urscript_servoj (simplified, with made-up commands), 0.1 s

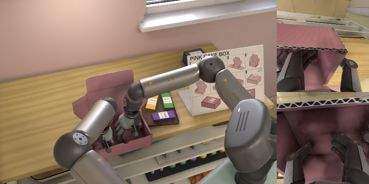R joints 110 11 -120 83 -64 14 91, 616 -62 883, 15 -1 -99, 31 95 4, 46, tips 0 -32 145, 23 32 146, 0 31 147, -23 31 146. L joints 110 15 -120 86 -60 9 53, 638 78 887, 24 -3 -97, 31 95 5, 35, tips 0 28 145, 23 -20 146, 0 -25 146, -23 -24 147. Torso joints 659. Base. Camera -63 493 1920, 55 -50 -67, -65 -76 3
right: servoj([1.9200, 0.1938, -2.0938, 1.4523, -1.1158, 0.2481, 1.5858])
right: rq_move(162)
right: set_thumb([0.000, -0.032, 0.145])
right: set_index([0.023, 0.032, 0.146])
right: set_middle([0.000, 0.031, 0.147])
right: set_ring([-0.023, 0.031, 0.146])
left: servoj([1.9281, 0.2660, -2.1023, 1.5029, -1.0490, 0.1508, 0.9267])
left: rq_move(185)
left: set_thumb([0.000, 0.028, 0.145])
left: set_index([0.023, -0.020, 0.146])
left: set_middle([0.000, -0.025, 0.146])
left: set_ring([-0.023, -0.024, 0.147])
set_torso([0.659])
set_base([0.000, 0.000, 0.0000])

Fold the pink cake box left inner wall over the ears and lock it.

right: servoj([1.9064, 0.1760, -2.1063, 1.4459, -1.1163, 0.2353, 1.5904])
right: rq_move(159)
right: set_thumb([0.000, -0.034, 0.146])
right: set_index([0.023, 0.043, 0.149])
right: set_ring([-0.023, 0.031, 0.147])
left: servoj([1.9264, 0.2652, -2.1040, 1.4993, -1.0472, 0.1508, 0.9231])
left: rq_move(194)
left: set_thumb([0.000, 0.027, 0.145])
left: set_index([0.023, -0.022, 0.147])
left: set_middle([0.000, -0.021, 0.146])
left: set_ring([-0.023, -0.020, 0.147])
set_torso([0.658])
set_base([0.000, 0.000, -0.0001])
